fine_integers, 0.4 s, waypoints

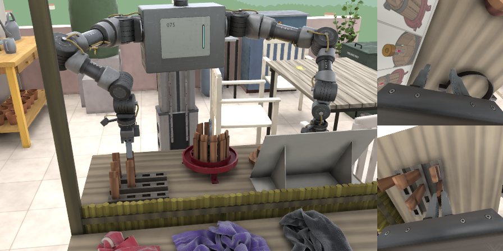R 394 -291 133, 0 1 -100, -99 11 0, 8. L 455 480 50, 0 0 -100, -99 -12 0, 48. Base. Camera 1662 -349 802, -89 21 -41, 23 97 -2
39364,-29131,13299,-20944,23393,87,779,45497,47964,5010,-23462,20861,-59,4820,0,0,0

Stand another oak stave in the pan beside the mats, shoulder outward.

38725,-26593,19162,-22291,22125,-33,0,45488,47971,5019,-23460,20859,-61,4820,-2,-1,3
